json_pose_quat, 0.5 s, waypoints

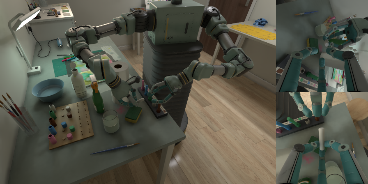R 435 -318 124, 0 51 -86, 81 -50 -30, 12, tips 0 -14 146, 13 7 146, -12 7 145. L 431 -228 151, 0 -85 -53, 15 -52 84, 27, tips 0 21 146, 19 -11 147, -19 -11 147. Base. Camera 970 -395 648, -75 14 -64, 18 98 0
{"right": {"position": [0.435, -0.318, 0.124], "rotation": [0.236, -0.857, -0.441, -0.122], "gripper": 0.012, "thumb": [0.000, -0.014, 0.146], "index": [0.013, 0.007, 0.146], "middle": [-0.012, 0.007, 0.145]}, "left": {"position": [0.431, -0.228, 0.151], "rotation": [0.484, 0.872, 0.063, -0.036], "gripper": 0.027, "thumb": [0.000, 0.021, 0.146], "index": [0.019, -0.011, 0.147], "middle": [-0.019, -0.011, 0.147]}, "base": [0.000, 0.000, 0.000]}

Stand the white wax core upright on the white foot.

{"right": {"position": [0.430, -0.291, 0.117], "rotation": [0.240, -0.832, -0.481, -0.138], "gripper": 0.000, "thumb": [0.000, -0.002, 0.140], "index": [-0.001, -0.004, 0.137], "middle": [0.000, 0.000, 0.138]}, "left": {"index": [0.019, -0.012, 0.147], "middle": [-0.019, -0.012, 0.147]}}
